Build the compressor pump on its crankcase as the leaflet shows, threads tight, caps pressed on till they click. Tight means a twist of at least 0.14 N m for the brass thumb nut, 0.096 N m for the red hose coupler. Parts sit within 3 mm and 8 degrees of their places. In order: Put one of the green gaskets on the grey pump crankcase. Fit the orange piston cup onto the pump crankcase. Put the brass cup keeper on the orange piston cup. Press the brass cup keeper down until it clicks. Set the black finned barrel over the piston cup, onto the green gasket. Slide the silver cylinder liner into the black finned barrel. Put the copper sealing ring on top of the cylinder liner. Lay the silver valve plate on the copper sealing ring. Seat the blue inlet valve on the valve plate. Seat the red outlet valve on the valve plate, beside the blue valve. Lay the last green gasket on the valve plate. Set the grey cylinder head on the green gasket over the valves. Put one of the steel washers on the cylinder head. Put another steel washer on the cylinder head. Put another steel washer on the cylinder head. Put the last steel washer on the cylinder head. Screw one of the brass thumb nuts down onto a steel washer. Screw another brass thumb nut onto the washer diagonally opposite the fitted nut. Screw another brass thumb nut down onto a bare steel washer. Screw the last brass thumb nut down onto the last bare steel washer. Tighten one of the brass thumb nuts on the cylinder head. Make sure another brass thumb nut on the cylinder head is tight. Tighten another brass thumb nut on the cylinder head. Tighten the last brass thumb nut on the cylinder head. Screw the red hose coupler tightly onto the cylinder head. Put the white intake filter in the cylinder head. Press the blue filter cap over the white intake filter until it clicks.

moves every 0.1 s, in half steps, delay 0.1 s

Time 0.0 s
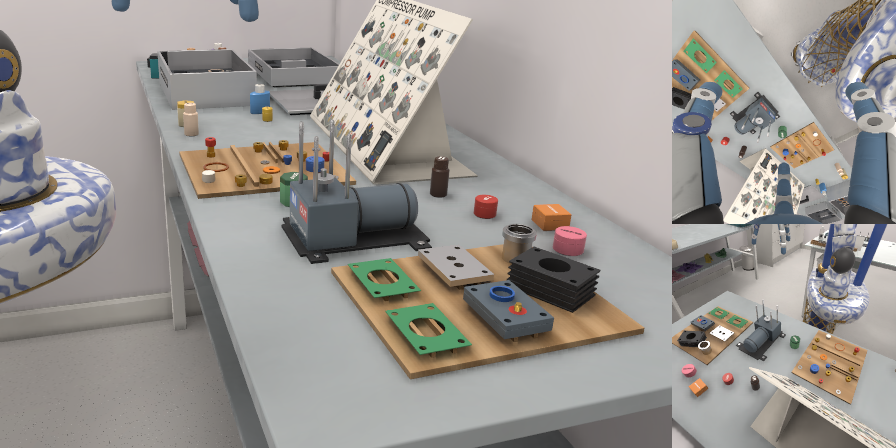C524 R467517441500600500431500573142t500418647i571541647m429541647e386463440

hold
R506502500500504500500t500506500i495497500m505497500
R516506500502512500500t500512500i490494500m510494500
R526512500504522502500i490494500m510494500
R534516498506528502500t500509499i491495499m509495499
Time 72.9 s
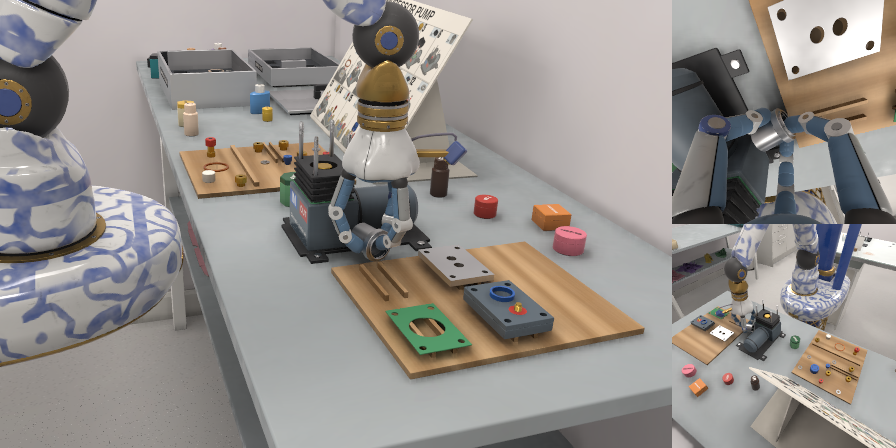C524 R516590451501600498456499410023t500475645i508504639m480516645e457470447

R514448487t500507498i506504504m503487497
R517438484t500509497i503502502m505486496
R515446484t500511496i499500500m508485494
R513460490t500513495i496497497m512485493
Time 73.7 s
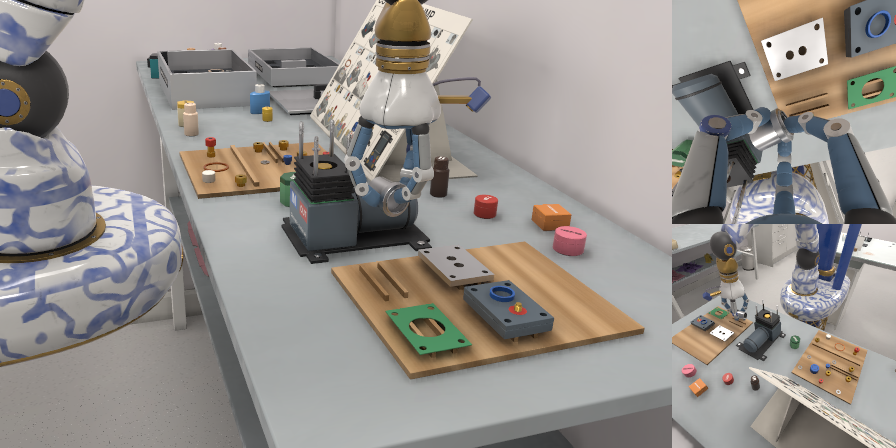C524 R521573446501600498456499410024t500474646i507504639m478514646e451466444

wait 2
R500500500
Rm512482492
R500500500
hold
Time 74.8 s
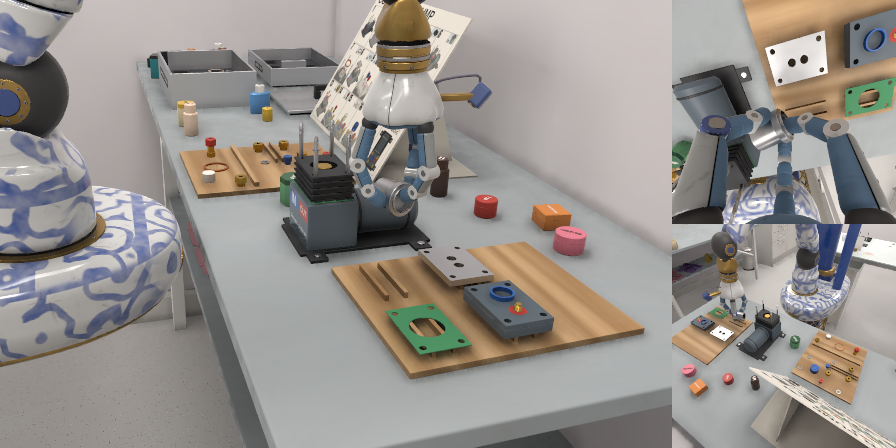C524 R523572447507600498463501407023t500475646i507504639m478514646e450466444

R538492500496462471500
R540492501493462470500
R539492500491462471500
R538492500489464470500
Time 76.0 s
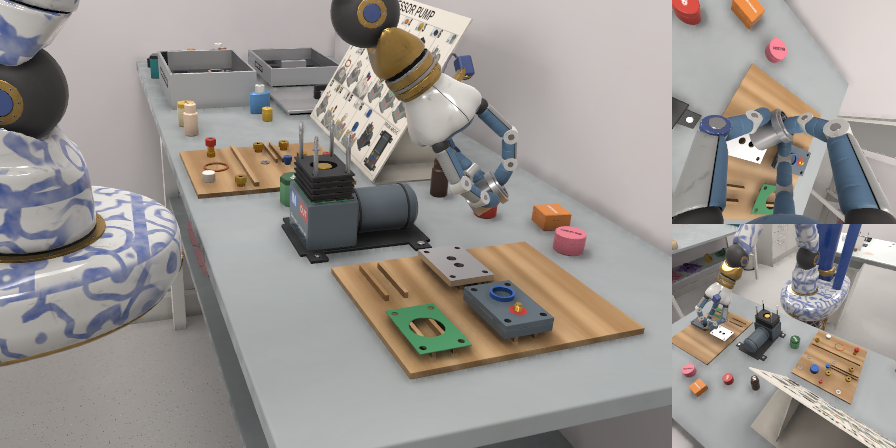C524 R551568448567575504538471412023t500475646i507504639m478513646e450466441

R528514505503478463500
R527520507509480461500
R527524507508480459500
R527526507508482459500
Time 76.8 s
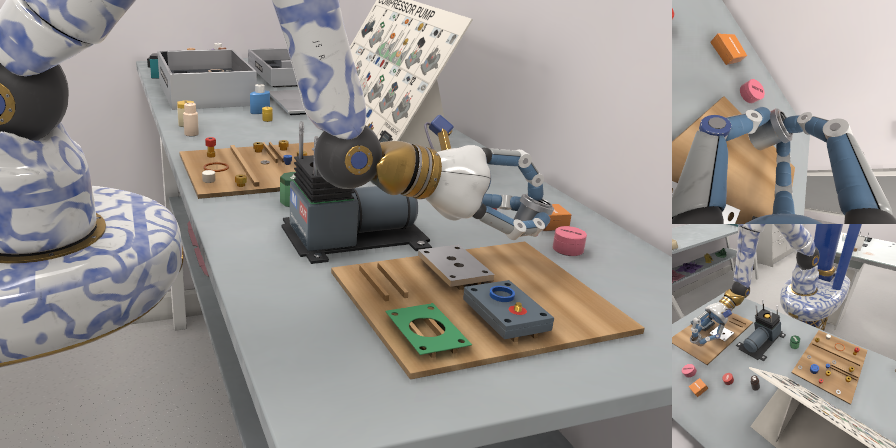C524 R564576452592527530540453421024t500474646i507504640m477512646e476483436

R505536502t500509497i505502502m508488495
R503532501
R500520500t500511496i504502502m509488495
Rt500509497i503503502m508491496
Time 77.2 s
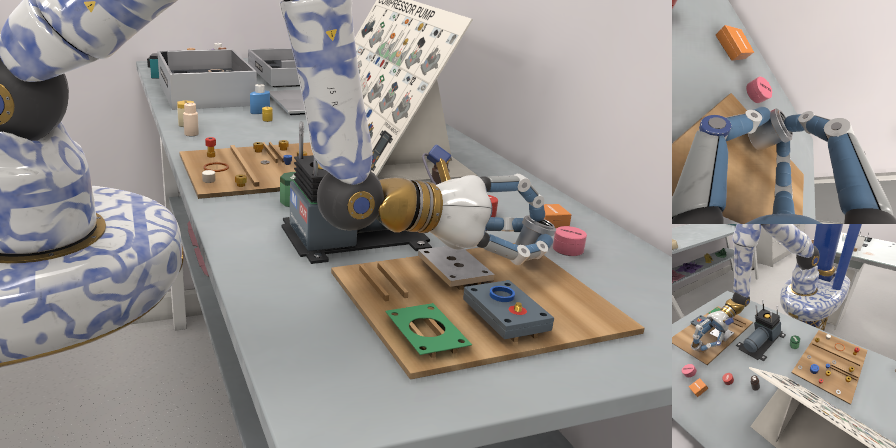C524 R565583453592523532539452421026t500474646i509504640m477512646e483492435

Rt500510496i500501500m510489495
Rt500511496i497499499m512488494
Rt500514495i494497497m515486492
R499502498t500514494i494497497m516486491
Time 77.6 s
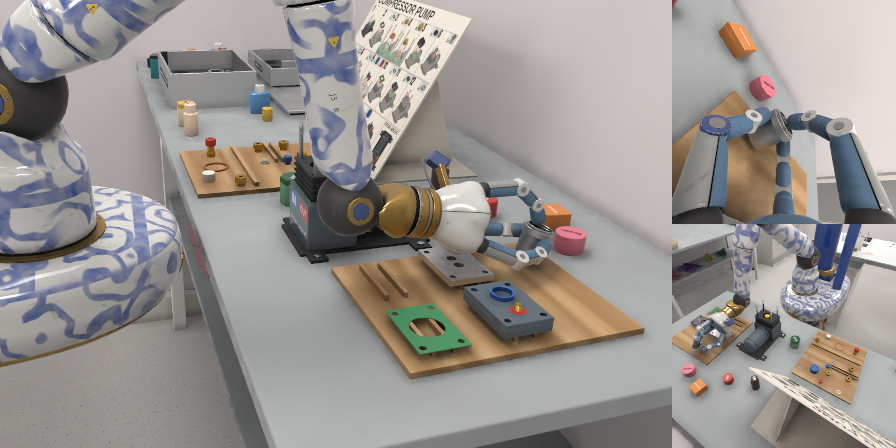C524 R565584453592523532539452421027t500474646i510506641m476513646e483492435

R499504498
R500506500i498499499m515485491
R498506501
R498506501
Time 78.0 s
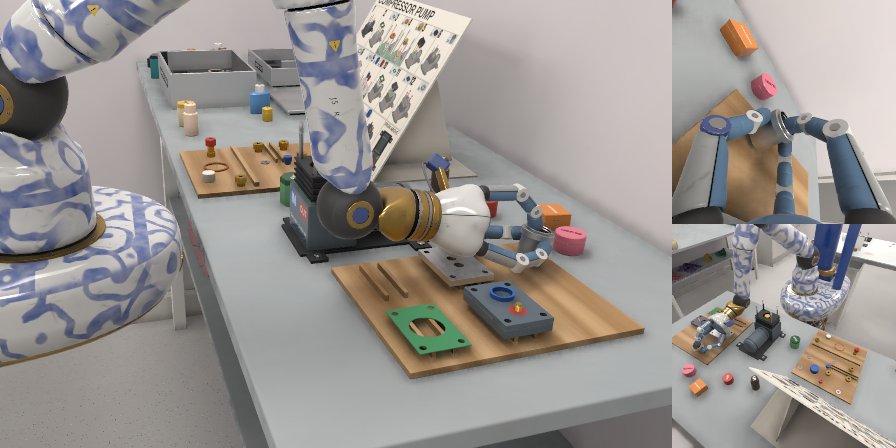C524 R565586452592523532539452421023t500475646i506504639m478514646e484493435

R500504500
Rm513483492
R500502500
hold
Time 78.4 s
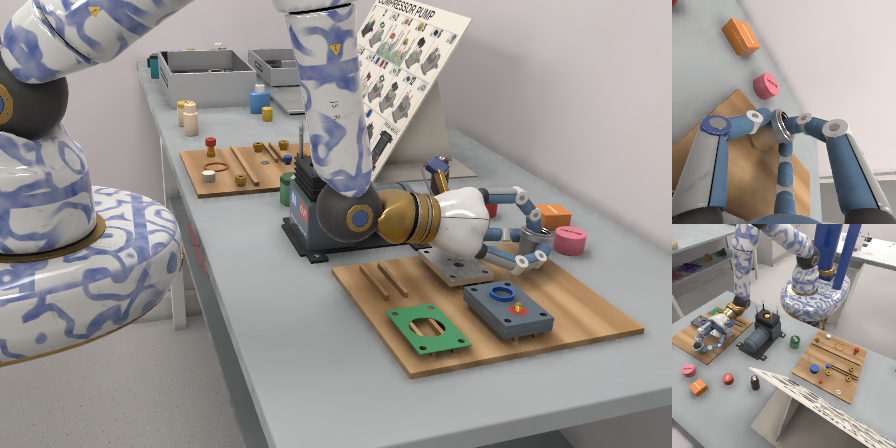C524 R565586452592523532539452421022t500475646i506504639m479515646e484494435

hold
R500500500
hold
hold
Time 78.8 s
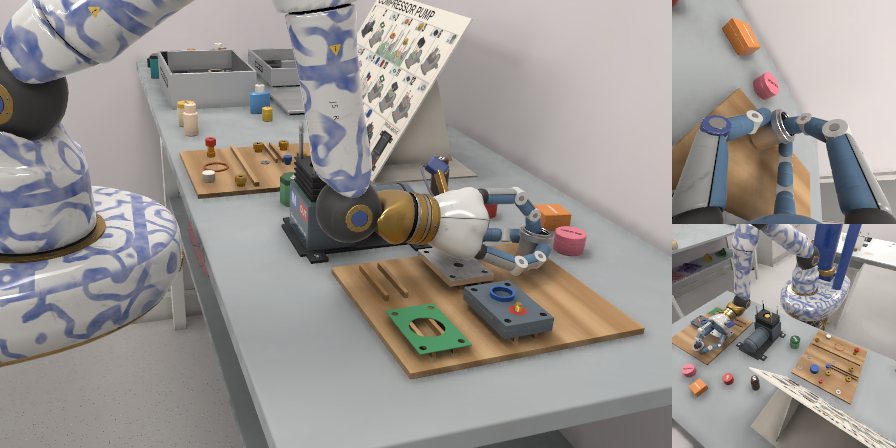C524 R565586452592523532539452421022t500475646i506503639m479515646e484494435

hold
Rm512481492
hold
Rt500508497m508489496
Rt500501500m502498500
Rt500499500i501500500m499500500
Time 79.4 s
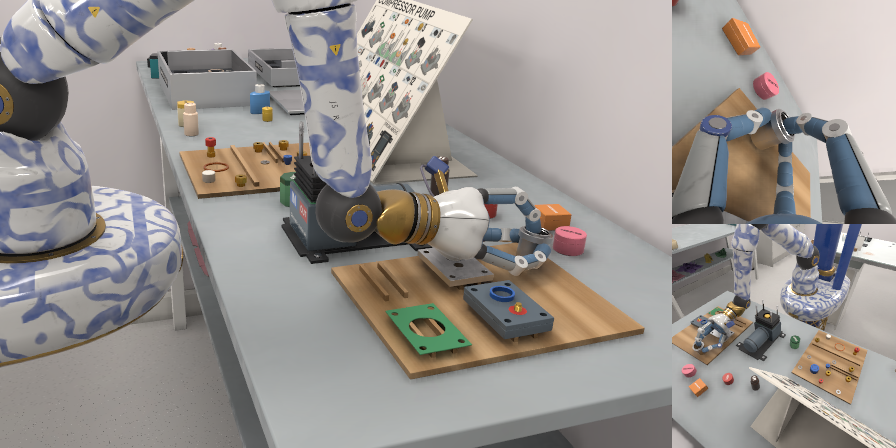C524 R565586452592523532539452421022t500475646i506503639m479515646e484494435

Rt500498500i502501500m499500500
Ri503502500m498500499
Rt500498500m498501500
Rt500492500i512507504m493503500
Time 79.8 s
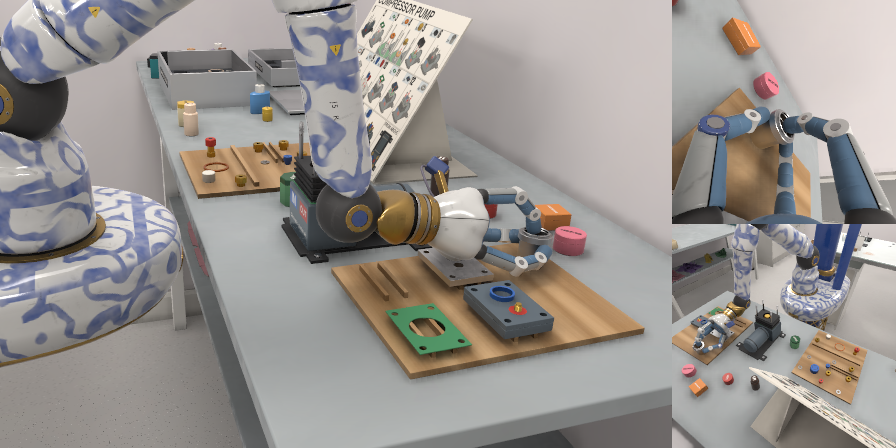C524 R565586452592523532539452421027t500473646i507504639m477516646e484494435

Rt500487500i521512506m487505500
Rt500490500i522512506m486505500
Ri516509504m494502500
Ri509505502m500499500
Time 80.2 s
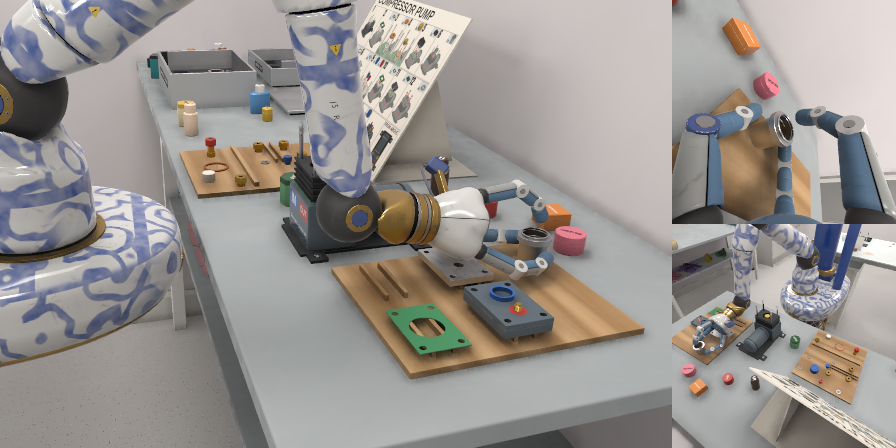C524 R565586453592523532539452421049t500464646i520512643m469519646e484494435

Ri505503501
hold
hold
R492482497
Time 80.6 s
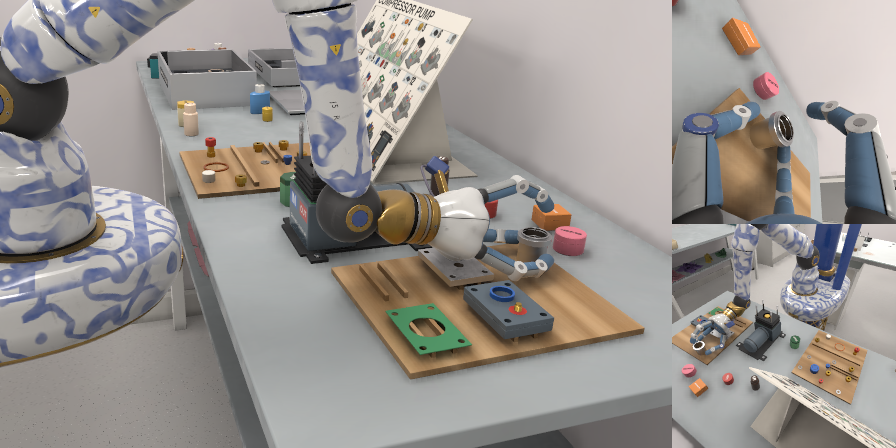C524 R565586452592523532539452421062t500461646i533519646m466520646e484494435

R484464494498502501500
R480460494493502503500
R483466497484502509500
R490472498470504520500
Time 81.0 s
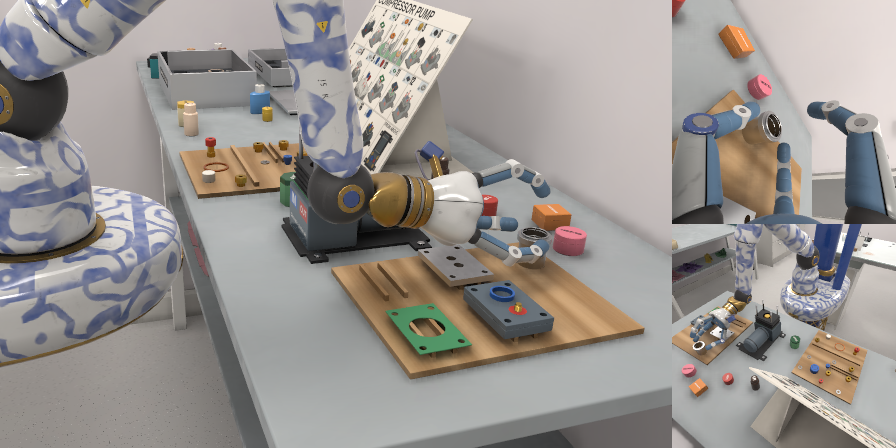C524 R562580451592525530539451422062t500461646i533519646m466519646e479487435

R492474497455508531500
R493474499450508536500
R494476501449506538500
R496482500448506541500
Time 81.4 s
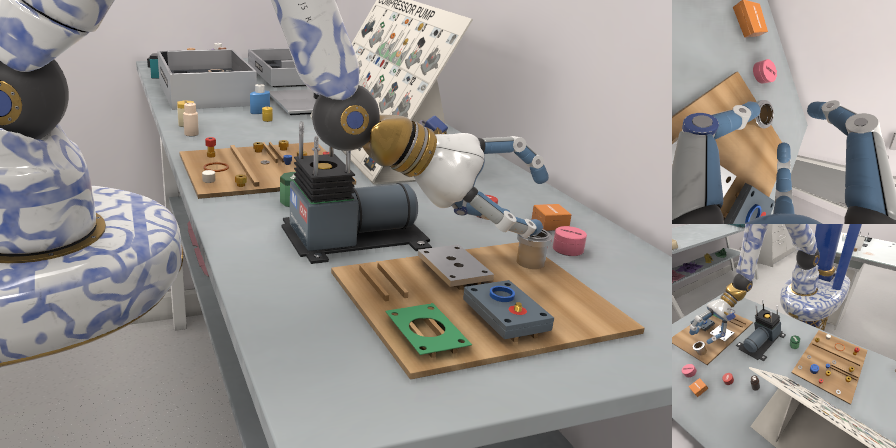C524 R560576450587546518546439435062t500461646i533519646m466519646e465474443

R500484504450504540500
R503486507456492538500
R507488506462480537500
R509494500468472536500
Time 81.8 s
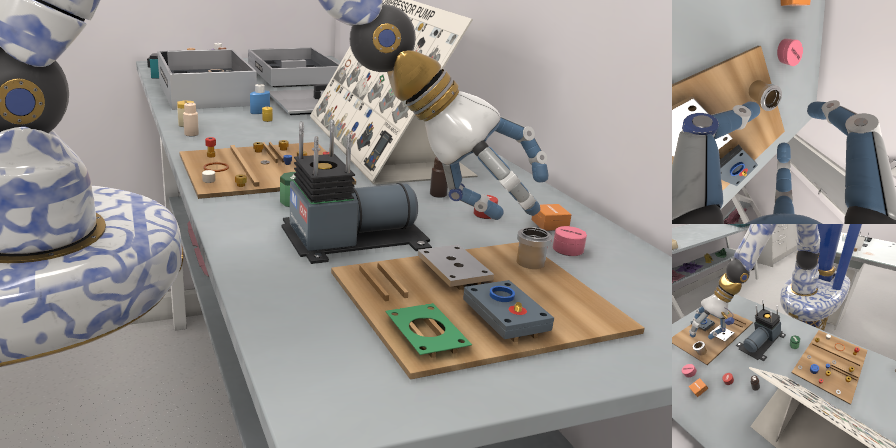C524 R559573450567573493567435463062t500461646i533519646m466519646e456472457

R509498500475464536500
R512498501479458536500
R513500500482456537500
R514502502485456535500
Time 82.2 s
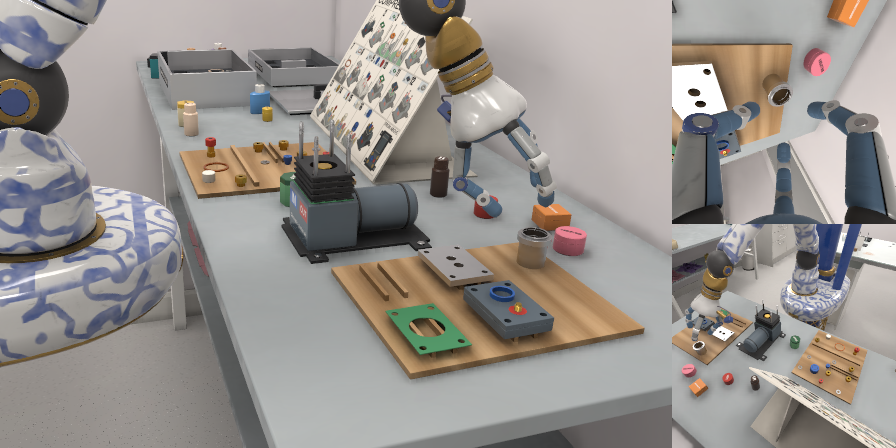C524 R560572451550586491586449492062t500461646i533519646m466519646e461474452

R514504502489454534500
R514504502492452535500
R515504504493452534500
R515504504497452532500
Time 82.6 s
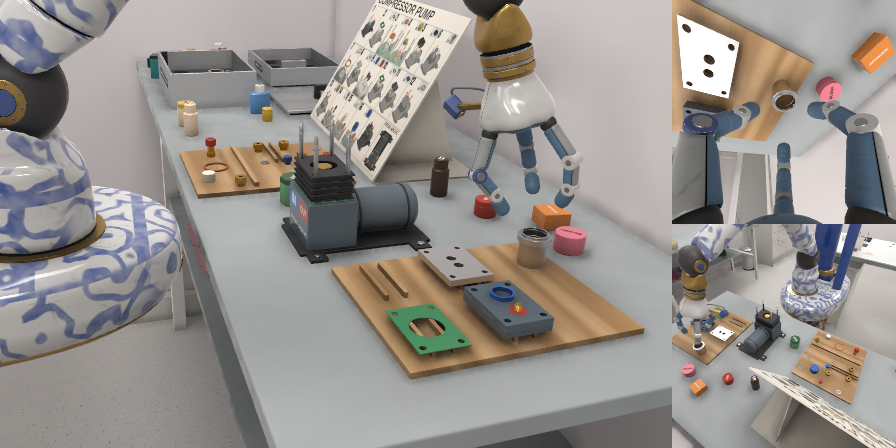C524 R562573451528596495592475528062t500461646i533519646m466519646e472481446

R514506502500454529500
R512504501502464523500
R507502501501474517500
R503502501501486508500
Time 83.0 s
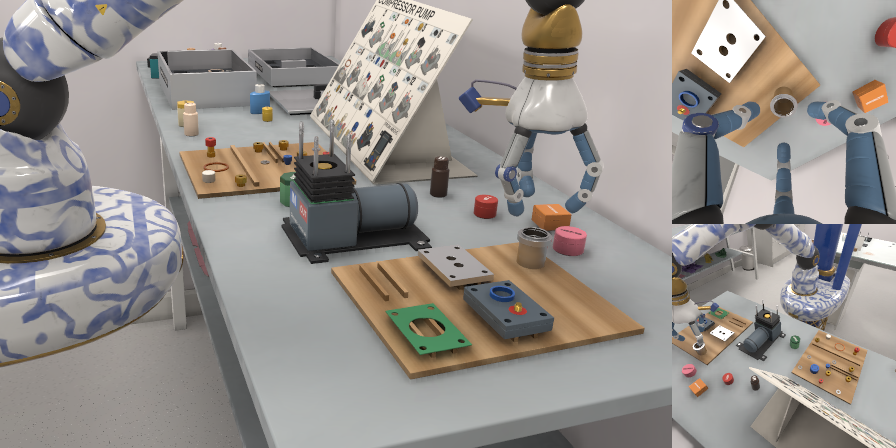C524 R565574452504600499579497562062t500461646i533519646m466519646e484493442

R502502499501496502500
hold
hold
R498512501t500502500i498499500m502499500
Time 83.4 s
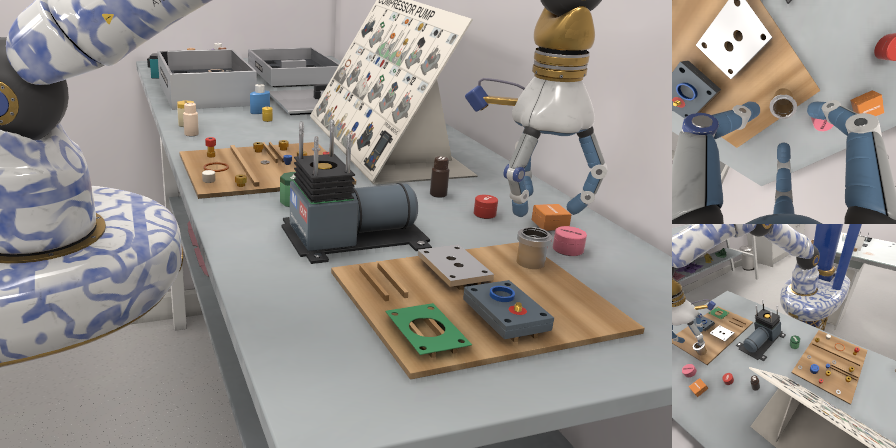C524 R566574452500600500574500567062t500461646i533519646m466519646e486496442

R497528499t500504500i496498500m504498500
R499536498m504498500
R500538500t500500501i499500500m501500500
R500534500t500504500i495497499m506497499
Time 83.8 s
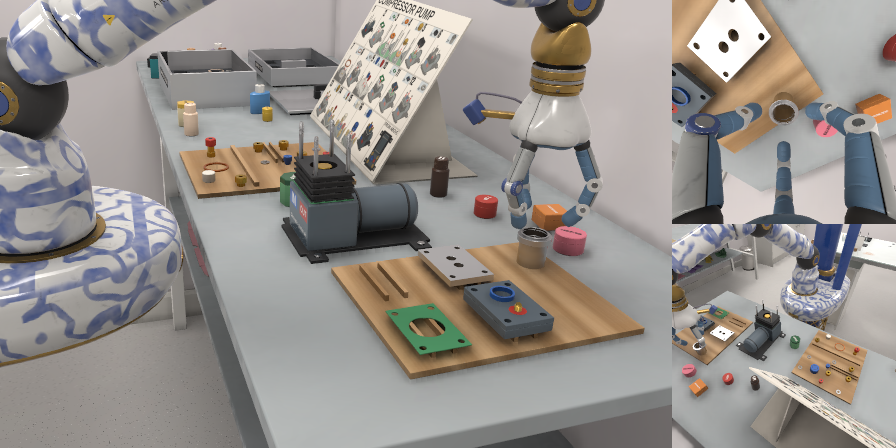C524 R565579452500600500574500567056t500464646i531518646m469518646e486497442

R500526500t500501500i499499500m501499500
R499514498t500505499i495497499m506497499
Rt500501500i501500501m499501501
R500500500t500500501
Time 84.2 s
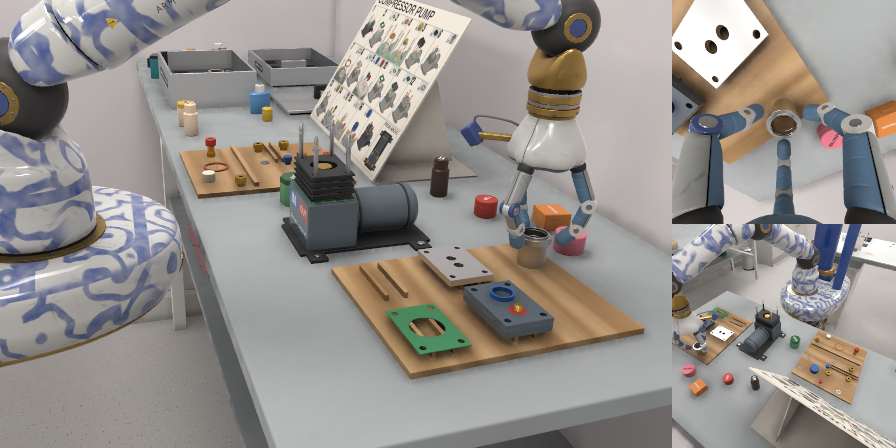C524 R565585452500600500574500567050t500466646i528516646m472516646e488499442

Rt500499501i502501501
Rt500502500i498499500m502498500
Rt500506500i496498500m505497500
hold
Rt500505500i496498500m505497500
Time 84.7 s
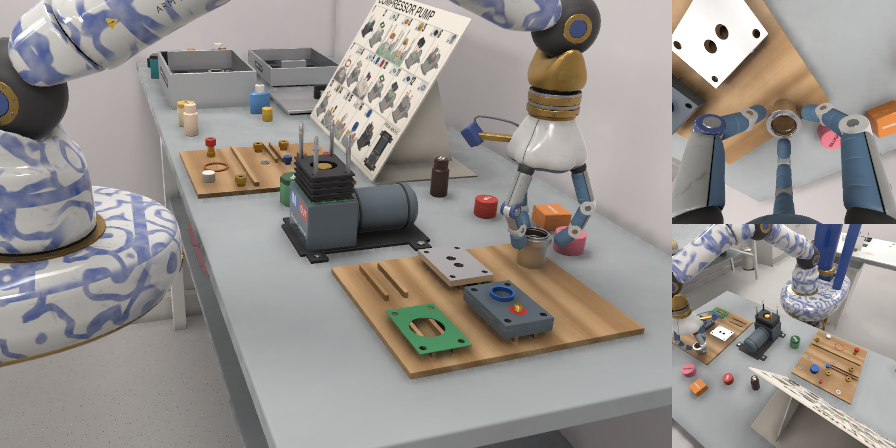C524 R565585452500600500574500567045t500470647i526515647m474515647e488499442

Rt500505500i496498500m505497500
Rt500501500i496498500m501499500
Rt500501500i499500500m502499500
Rt500507497i492495497m509494496
Rt500514494i485491493m517490492
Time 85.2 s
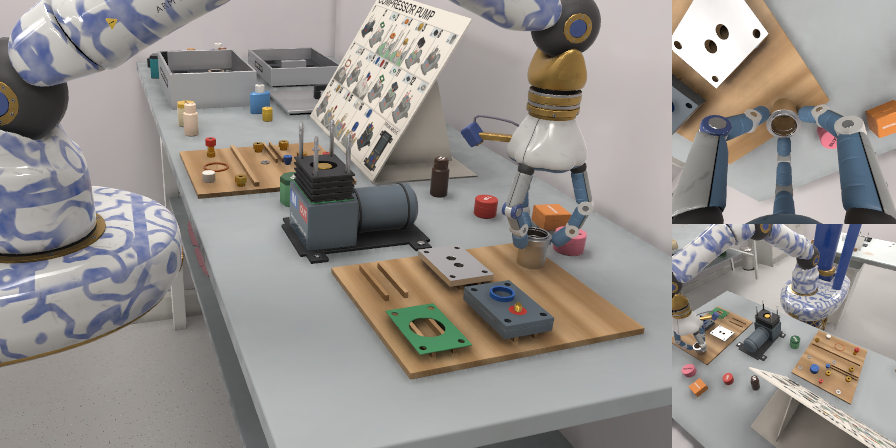C524 R565585452500600500574500567039t500472647i524514647m476514647e488499442

hold
hold
Rt500511496
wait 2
R500478500
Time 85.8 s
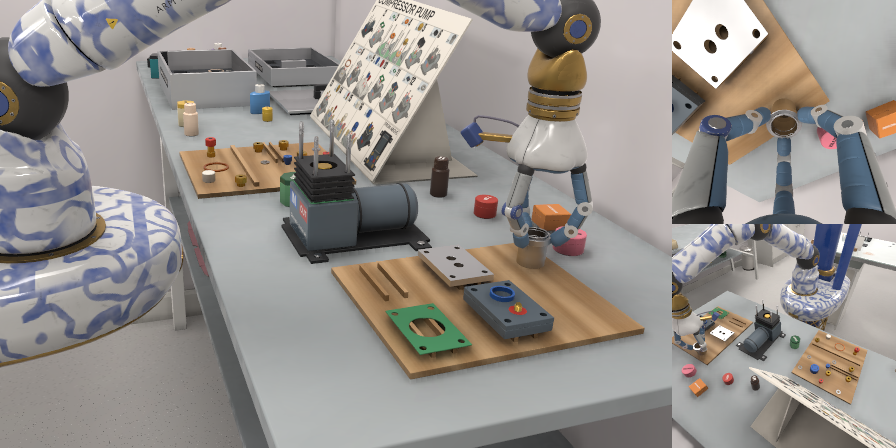C524 R565585452500600500574500567036t500474646i522513646m478513647e488499442

R496454502
R476438506500498500500
R453430513500496500500t500512496i485491493
R431434518500494500500t500514495i483490492m518489492
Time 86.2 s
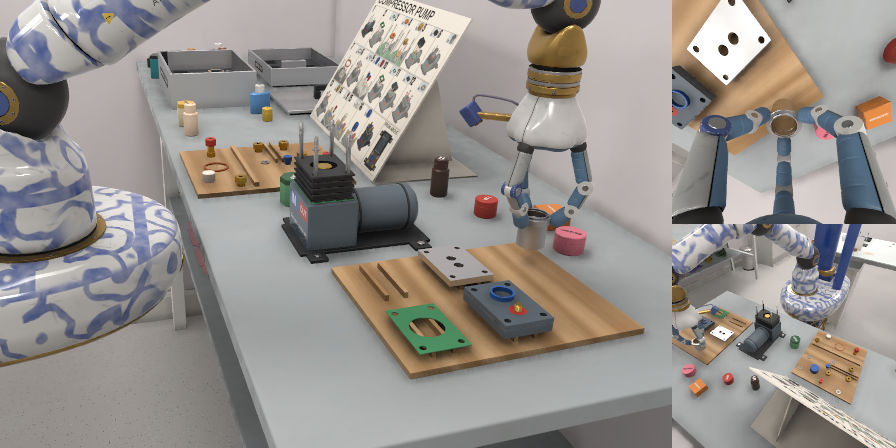C524 R563577453500600500574500567036t500474646i522513646m478513647e484494442

R420442521501494502500t500516494i481489491m520488490
R413444522499494503500t500516493i481488490m521488489
R412444524499494503500
R410446525501492502500
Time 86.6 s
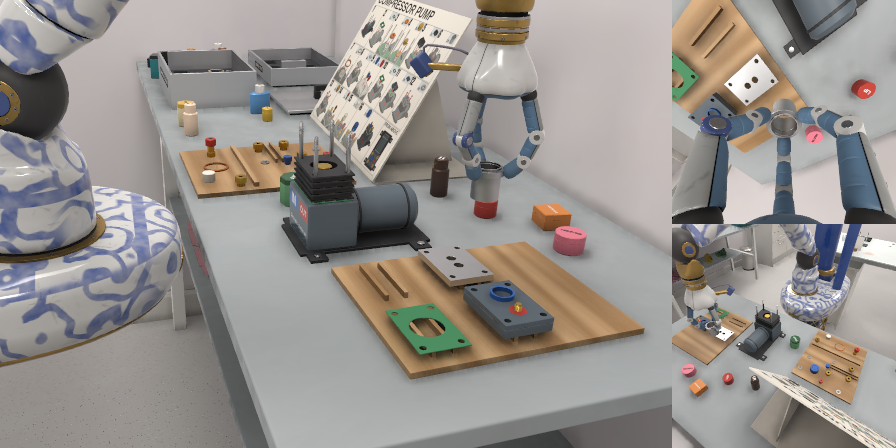C524 R547564457501600500571500570036t500474646i522513646m478513646e469478442

R412446524501492502500
R412444524499494503500
R412446525499494503500
R412446524501492502500
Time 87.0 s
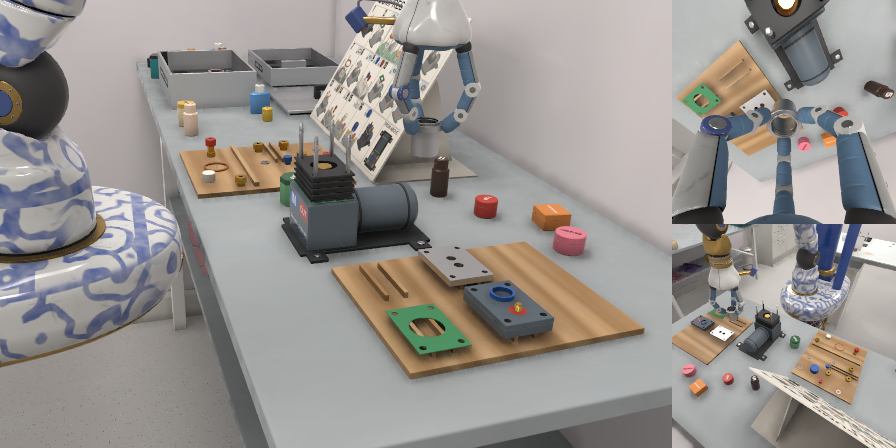C524 R527552462501600500567500574035t500475646i522513646m478513646e451466442

R410450525501492502500
R406466525499492503500
R410492525499492503500
R440532518
